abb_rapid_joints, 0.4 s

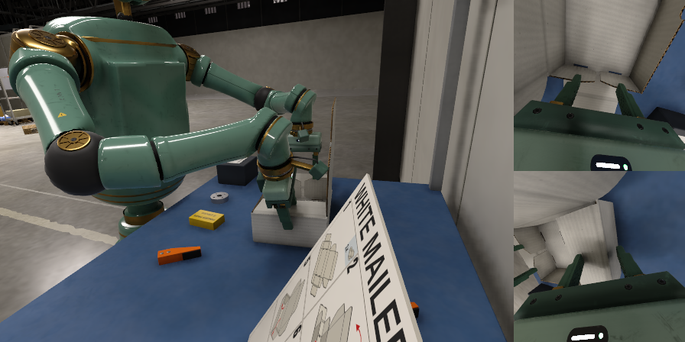R joints 62 33 -64 89 99 -88 68, 525 -113 78, 7 38 -92, 10 -92 -37, 60. L joints 66 25 -68 89 101 -119 11, 501 120 82, 0 0 -100, -100 -6 0, 65. Torso joints 319. Base. Camera 677 -672 377, -35 88 -33, 93 35 -6
T_ROB_R: MoveAbsJ [62.1,32.8,-64.2,88.7,98.6,-88.5,67.9], vmax, fine, tool0;
T_ROB_R: g_MoveTo 60.0;
T_ROB_L: MoveAbsJ [65.9,24.8,-67.8,89.4,101.3,-118.8,11.2], vmax, fine, tool0;
T_ROB_L: g_MoveTo 64.7;
Set_torso [318.7];
Set_base [0.0,0.0,0.0];

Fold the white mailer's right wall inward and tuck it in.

T_ROB_R: MoveAbsJ [60.5,31.2,-70.3,96.0,75.1,-87.9,80.0], vmax, fine, tool0;
T_ROB_R: g_MoveTo 56.0;
T_ROB_L: MoveAbsJ [65.1,24.7,-67.8,88.8,100.3,-118.0,10.2], vmax, fine, tool0;
T_ROB_L: g_MoveTo 65.4;
